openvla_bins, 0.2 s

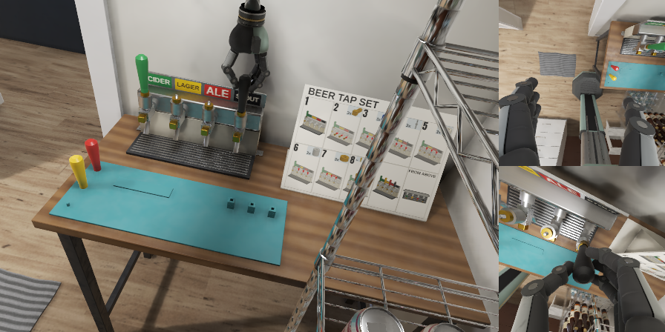R -14 -210 835, -12 75 65, 94 -12 31, 26, tips 0 -20 145, 23 15 145, 0 23 148, -23 14 145. L -583 -461 607, -12 74 66, 98 21 -5, 126, tips 0 76 145, 23 -74 147, 0 -74 147, -23 -74 147. Base. Camera 671, 12 -74 -66

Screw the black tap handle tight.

128 128 128 127 133 133 21 128 127 129 128 129 129 128 128 128 128 129 129 128 128 128 128 128 128 255 128 128 128 128 128 128 128 128 128 128 128 128 128 128 128
